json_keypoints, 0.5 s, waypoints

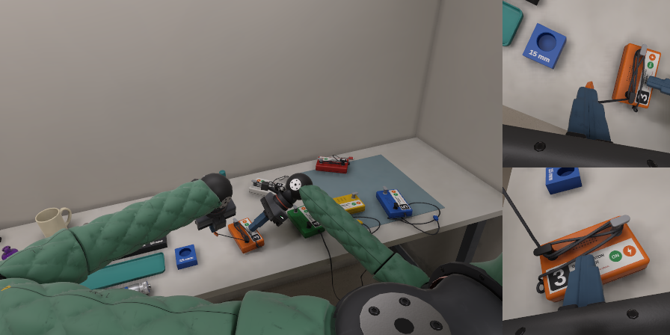R 797 231 43, 1 80 -60, 100 -1 1, 0. L 716 364 155, 41 7 -91, 21 -98 2, 0. Camera -66 406 845, 82 -18 -54, -26 -96 -8
{"right": {"points": [796.1, 134.7, 115.2, 787.3, 230.7, 43.0, 807.3, 230.5, 43.1]}, "left": {"points": [666.5, 355.8, 264.3, 718.2, 353.9, 155.6, 714.1, 373.5, 155.1]}}

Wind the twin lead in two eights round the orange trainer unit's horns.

{"right": {"points": [795.6, 136.4, 108.2, 786.3, 231.2, 34.5, 806.3, 231.0, 34.5]}, "left": {"points": [712.7, 321.8, 289.5, 765.4, 313.9, 181.5, 760.7, 333.6, 179.7]}}
